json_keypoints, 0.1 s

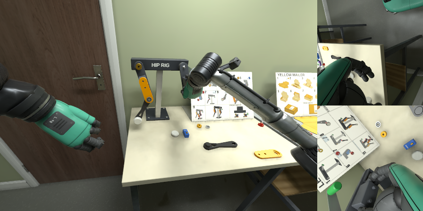R 689 -234 250, 100 0 -4, -4 -30 -95, 45, tips 15 16 124, 23 76 125, 6 76 125, -10 43 56, -22 42 51. L 494 142 161, 71 -1 -70, 47 75 47, 52, tips 15 -13 125, 24 -80 126, 6 -81 125, -10 -40 66, -21 -39 59. Base. Camera 211 -15 408, 86 -16 -48, -16 -99 4
{"right": {"points": [569.3, -233.9, 254.3, 690.4, -224.3, 280.9, 688.0, -243.7, 218.5], "thumb": [15.4, 15.9, 124.3], "index": [23.4, 76.3, 125.2], "middle": [6.2, 76.2, 124.9], "ring": [-9.9, 43.1, 55.8], "little": [-21.9, 41.7, 50.9]}, "left": {"points": [408.3, 143.0, 245.4, 510.8, 169.3, 178.2, 476.8, 115.1, 144.2], "thumb": [14.6, -13.0, 124.7], "index": [24.0, -80.4, 125.7], "middle": [6.3, -80.5, 125.1], "ring": [-9.8, -40.4, 65.5], "little": [-21.5, -39.4, 59.2]}, "base": [0.0, 0.0, 0.000]}

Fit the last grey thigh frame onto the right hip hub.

{"right": {"points": [573.7, -233.6, 254.9, 694.5, -226.1, 274.5, 692.7, -241.2, 226.0], "thumb": [19.3, 59.8, 108.7], "index": [21.4, 52.6, 119.2], "middle": [5.1, 53.4, 116.9], "ring": [-10.2, 42.5, 56.1], "little": [-21.3, 41.3, 51.2]}, "left": {"points": [408.1, 142.9, 245.6, 510.6, 169.2, 178.4, 476.6, 115.0, 144.4], "thumb": [14.5, -13.1, 124.7], "index": [24.0, -80.8, 125.6], "ring": [-9.9, -40.4, 65.6], "little": [-21.2, -39.4, 58.9]}}
